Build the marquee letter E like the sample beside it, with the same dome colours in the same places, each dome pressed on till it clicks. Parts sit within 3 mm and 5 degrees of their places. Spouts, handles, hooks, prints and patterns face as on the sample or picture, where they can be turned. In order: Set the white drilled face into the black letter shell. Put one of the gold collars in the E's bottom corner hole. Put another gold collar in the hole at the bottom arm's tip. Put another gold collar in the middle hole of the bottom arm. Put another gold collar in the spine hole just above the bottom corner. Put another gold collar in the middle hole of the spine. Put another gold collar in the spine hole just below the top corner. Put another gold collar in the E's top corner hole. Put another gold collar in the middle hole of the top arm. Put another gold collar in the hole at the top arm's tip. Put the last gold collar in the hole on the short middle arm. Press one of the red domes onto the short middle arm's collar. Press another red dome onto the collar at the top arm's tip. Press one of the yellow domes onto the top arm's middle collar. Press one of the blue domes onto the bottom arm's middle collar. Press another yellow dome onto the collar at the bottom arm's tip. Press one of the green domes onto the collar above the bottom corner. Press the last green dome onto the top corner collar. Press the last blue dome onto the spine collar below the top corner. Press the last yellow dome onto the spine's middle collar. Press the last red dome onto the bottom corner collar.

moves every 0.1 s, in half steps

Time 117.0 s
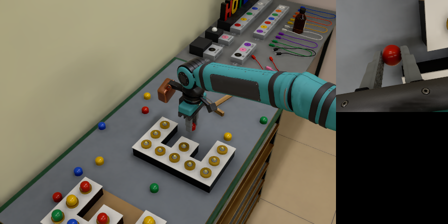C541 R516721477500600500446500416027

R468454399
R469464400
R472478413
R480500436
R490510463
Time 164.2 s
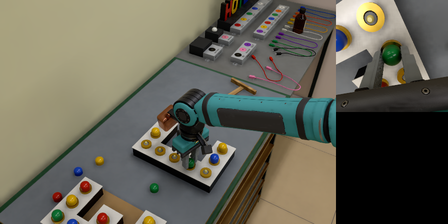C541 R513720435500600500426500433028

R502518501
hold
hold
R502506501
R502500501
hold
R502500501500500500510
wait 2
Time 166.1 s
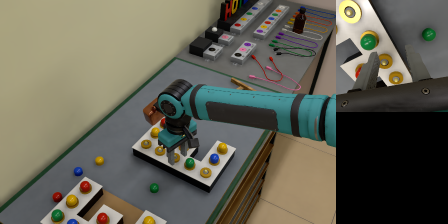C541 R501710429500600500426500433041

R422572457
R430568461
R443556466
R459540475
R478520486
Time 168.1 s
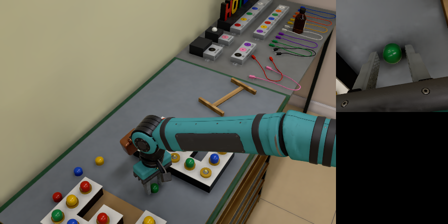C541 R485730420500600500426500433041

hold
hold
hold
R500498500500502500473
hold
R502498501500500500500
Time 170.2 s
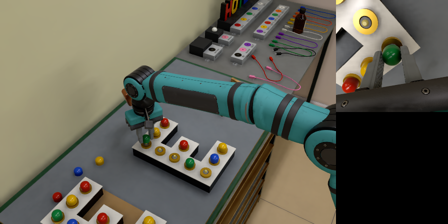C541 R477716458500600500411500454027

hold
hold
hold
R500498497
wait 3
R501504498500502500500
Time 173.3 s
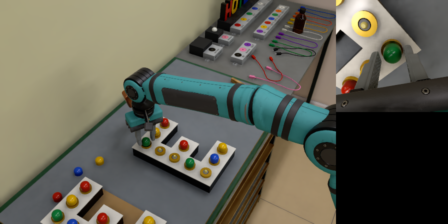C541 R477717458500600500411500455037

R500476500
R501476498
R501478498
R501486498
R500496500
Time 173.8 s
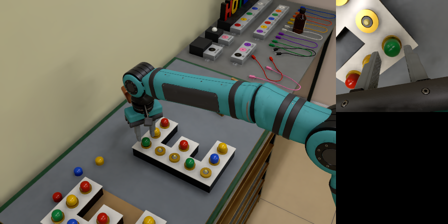C541 R477713458500600500411500455037

hold
R501500498500500500470
hold
hold
hold
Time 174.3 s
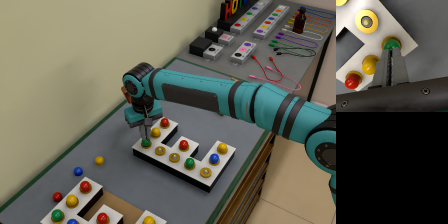C541 R477713458500600500411500455004

R501500498
R503504500
R503510500
R502514501
R500516500
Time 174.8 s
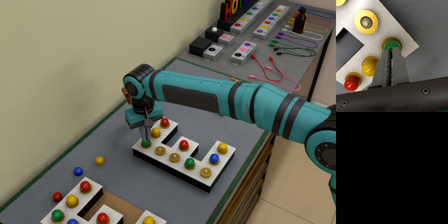C541 R477714458500600500411500455004

R501520498
R501524498
R501526498
R501528498
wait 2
R501512498
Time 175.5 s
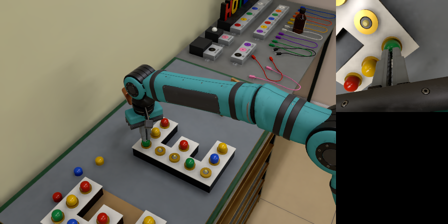C541 R477715458499600500411499455004

R497496498
R483484493500502497500
R462476484500504500500
R436482473500508500500
R414496464500512500500
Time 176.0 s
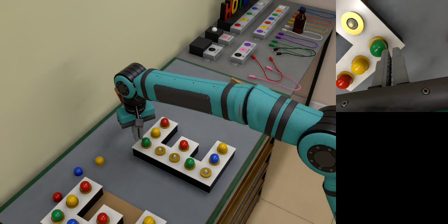C541 R469712455500600500409500458004

R398514457500514500500
R393520456500514500537
R395524457500514500500
R396528459502514501500
R395530460500516503500
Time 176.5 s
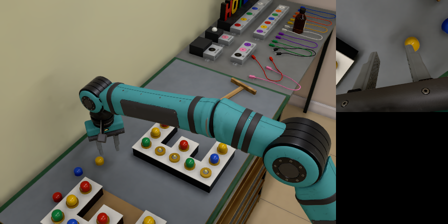C541 R446718446501600500405501468041

R396530459500514503500
R400528461499514502500
R406528463500512500500
R425520470500512500500
R445514477
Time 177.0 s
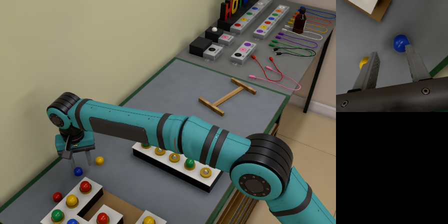C541 R425724437501600501402501478041

R471504489499504502500
hold
R500498500
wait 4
R504496501
hold
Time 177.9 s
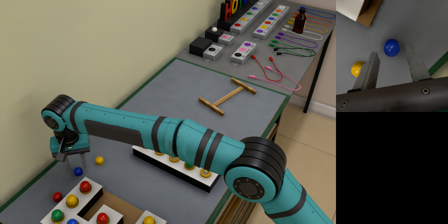C541 R422725436500600500402500479041

R504494501
hold
hold
hold
R502506501
R502516501
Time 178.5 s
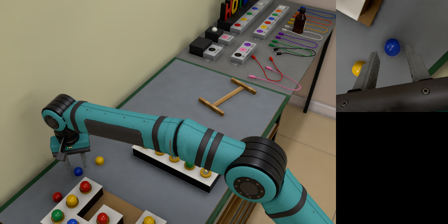C541 R422725436500600500402500479041

R502526501
R503528500
R503522500
R503516500
hold
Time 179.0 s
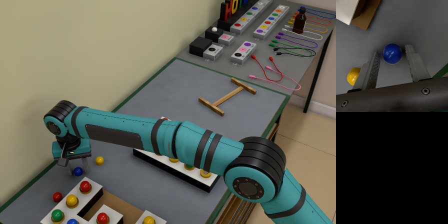C541 R422731437500600500402500479041

hold
hold
R502496501500500500473
hold
hold
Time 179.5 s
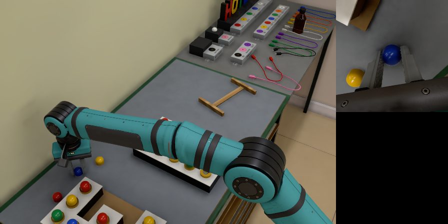C541 R422731437500600500402500479027

hold
R512488501500498500500
R526470505500492500500
R553452509502484501500
R580442516502474501500
R602444520500468500500
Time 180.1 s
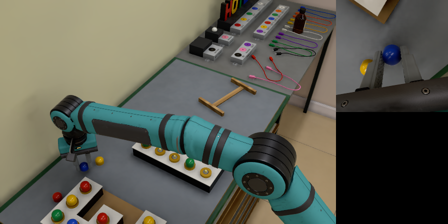C541 R429725438500600501404500471027

R612450523500464500500
R616456521500462500500
R618460522500462500500
R618462522500462500500
R618466525500462500500
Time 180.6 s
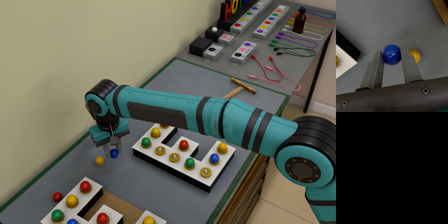C541 R455716443500600500417500444027

R619468523500460500500
R619472523500460500500
R618482522501462498500
R615496523501464498500
R597512517500470497500
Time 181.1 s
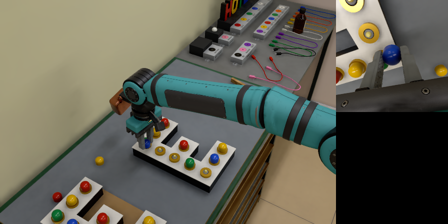C541 R481712449500600501437500422027

R566524511498478499500
R534528505500488500500
hold
hold
hold
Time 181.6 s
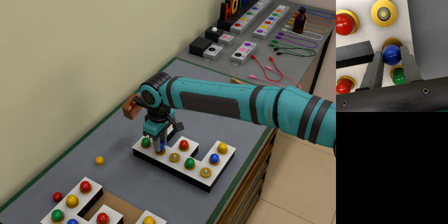C541 R489716450500600500446500416027

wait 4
R500498497
hold
hold
hold
R500504500
R500510500
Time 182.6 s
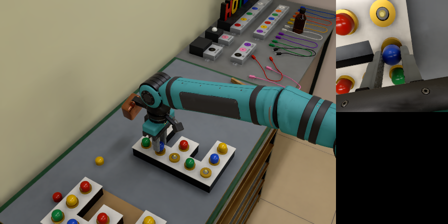C541 R489716450500600500446500416027

R500516500
R501514498
R501512498
R501512498
R501514498
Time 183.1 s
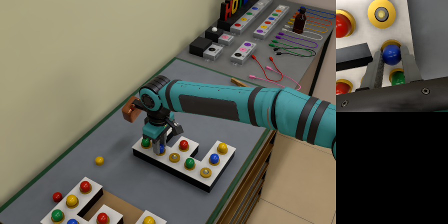C541 R489719450500600500446500416027

R501520498
R501520498498500499500
R501520498
hold
hold
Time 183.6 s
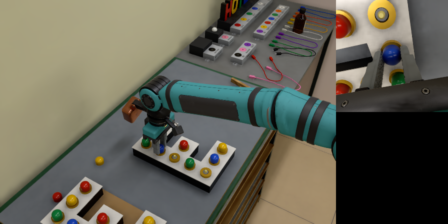C541 R489720450500600500446500416027

R501508498
R501498498
hold
R501496498500500500510
hold
hold
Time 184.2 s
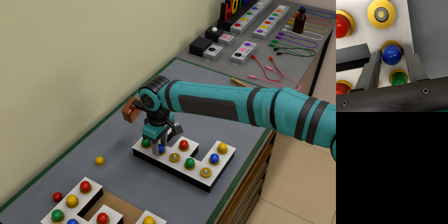C541 R489719450500600500446500416037

hold
R503492500
R503470500
R498444499
R481420499
R458420496
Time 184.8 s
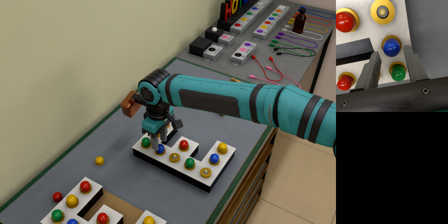C541 R488712450500600500446500416037

R425458497
R402504495
R386540496
R383552493500500500504
R383552493
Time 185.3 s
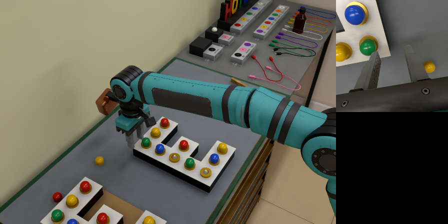C541 R470710449501600500446500416038

R384552492
R388550494
R393548493
R414538496
R435528497
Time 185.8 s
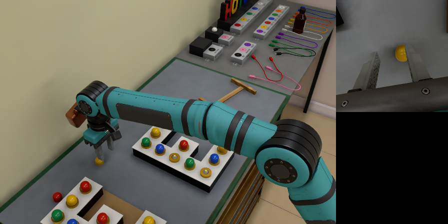C541 R443723448501600500446500416041

R466512500
hold
R500498500
hold
hold
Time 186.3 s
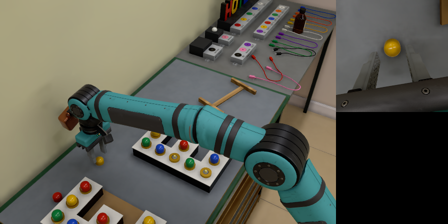C541 R438725448500600500446500416041

hold
hold
R504498501
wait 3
R502504501
R500514500
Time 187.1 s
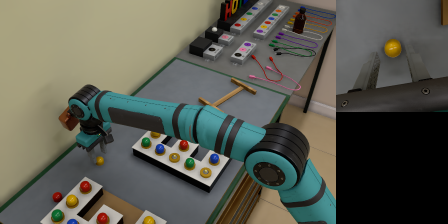C541 R438726448500600500446500416041

R500524500
R501528498
R503522500
R503516500
hold
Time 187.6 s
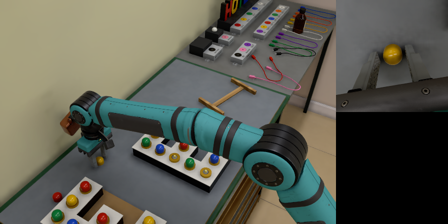C541 R438731448500600500446500416041

hold
hold
R503496500500498500473
hold
hold
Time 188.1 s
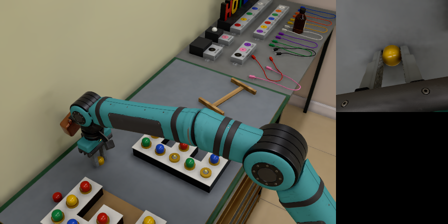C541 R438731448500600500446500416027

hold
R514488498
R537472497502496501500
R566452494502492501500
R596440491499490502500
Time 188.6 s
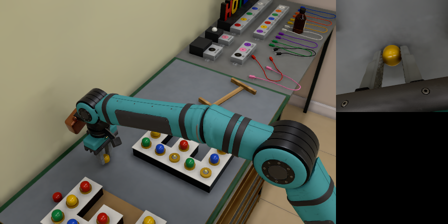C541 R445727447500600501449501414027

R614440490499488502500
R624442490500486500500
R624444490501484498500
R625446488501484498500
R625450488498486499500
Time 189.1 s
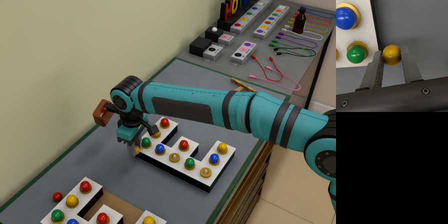C541 R472715445500600501459500409027

R630454489498486499500
R630468489498486499500
R628490488500484500500
R604516490500488500500
R569536494501492498500
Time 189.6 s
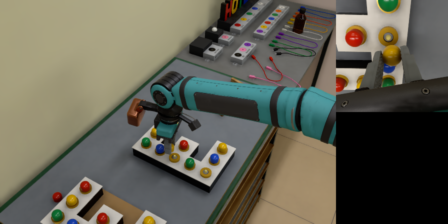C541 R499712443499600500469500405027

R532538497
R511524498
hold
hold
hold
hold
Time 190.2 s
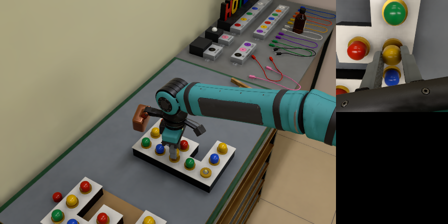C541 R501716443500600500469500405027

hold
hold
R500498497
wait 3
R501504498
R501510498
R501514498499500502500
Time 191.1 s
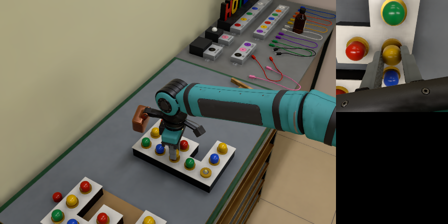C541 R501717442500600500469500405027

R501514498
R501512498
R501512498
R501514498
R501520498
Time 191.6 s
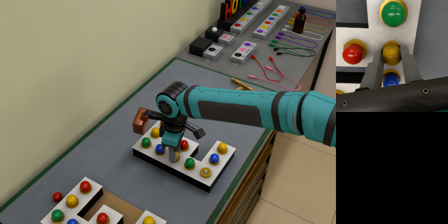C541 R501719442499600500469500405027

R501522498
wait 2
R501506498
R501500498
R501498498
R503498500500500500510
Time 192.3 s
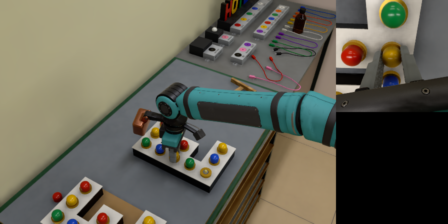C541 R501720442500600500469500405027

hold
hold
hold
R501496498
R501490498
R501482498
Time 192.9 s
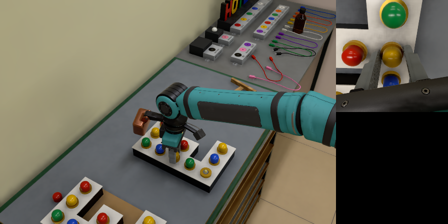C541 R501720442500600500469500405037

R501476498
R501474498
R501476498
R500476500
R500476500
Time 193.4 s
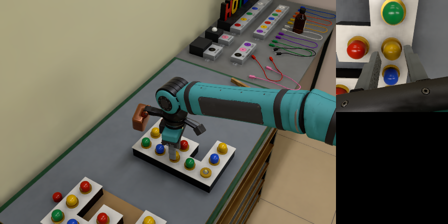C541 R501715442500600500469500405037

R500476500
R501486498
R501496498
hold
R501502498500500500470
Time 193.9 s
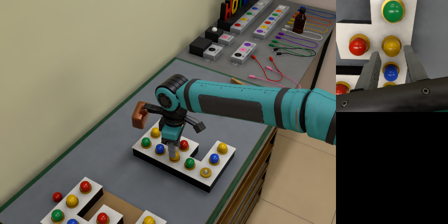C541 R501713442500600500469500405036

hold
hold
hold
R501500498
R501504498
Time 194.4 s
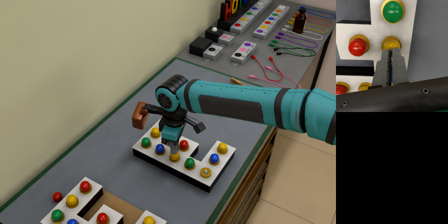C541 R501713442500600500469500405004

R501510498
R503514500
R503514500
R502520501
R500524500
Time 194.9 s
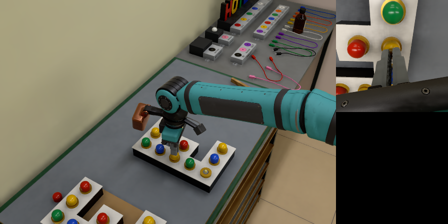C541 R501715442500600500469500405004

R500526500
R501528498
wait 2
R501512498
R497496498
R477486491
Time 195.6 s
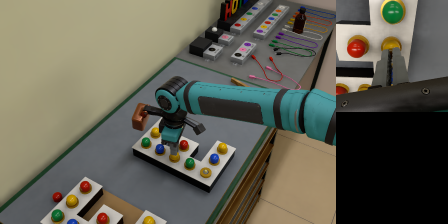C541 R501714442500600500469500405004

R451478482500504500500
R420474471502506501500
R397476464502510501500
R382484461500510500500
R379488458500510500500
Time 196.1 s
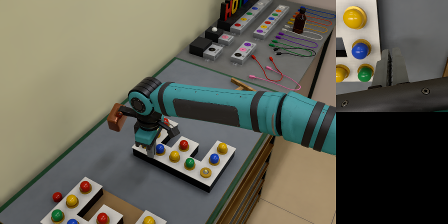C541 R481710435500600500464500407004

R378490457499510502500
R378490457499510502537
R378492457499510502500
R379492458500510500500
R379492458500510500500
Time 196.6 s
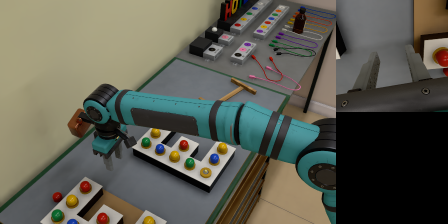C541 R453709426500600500457500410041

R379492458499510502500
R378496460500510503500
R379502458500510503500
R381512459500510500500
R385526460500510500500
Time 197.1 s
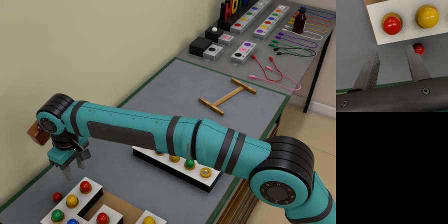C541 R425710416500600500450500414041

R399550465499508502500
R417568471499508502500
R449572482
R474560491
R494534498
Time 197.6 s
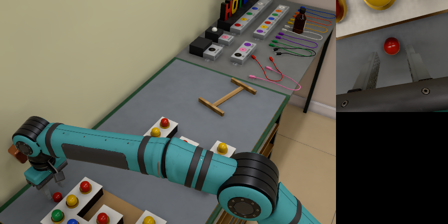C541 R411724411500600500446500416041

R502512501
hold
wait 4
R504496501
hold
hold
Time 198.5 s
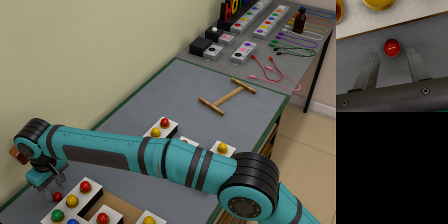C541 R411725411500600500446500416041

R504504501
R504514501
R504522501
R502526501502500501500
R502522501
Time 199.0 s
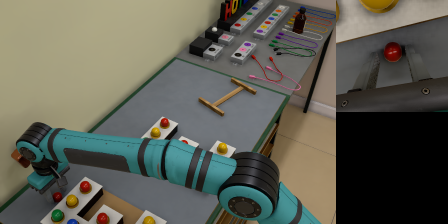C541 R411730412500600500446500416041

R501516498
R503506500
hold
hold
R502496501500500500473
hold
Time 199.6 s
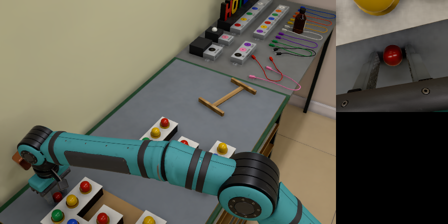C541 R411731412500600500446500416041

hold
hold
R503492500
R506466499
R510436500
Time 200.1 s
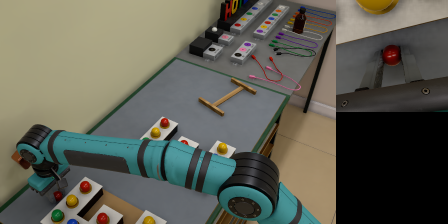C541 R411729412500600500446500416027

R525402503
R544386505
R572388511
R596406511
R615436515
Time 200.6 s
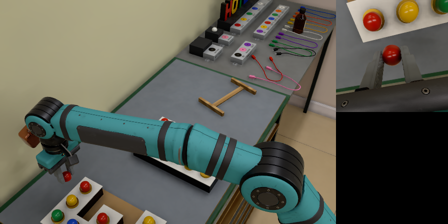C541 R424707413499600500446500416027

R628460515
R634482517
R637494516
R637502516
R637506519
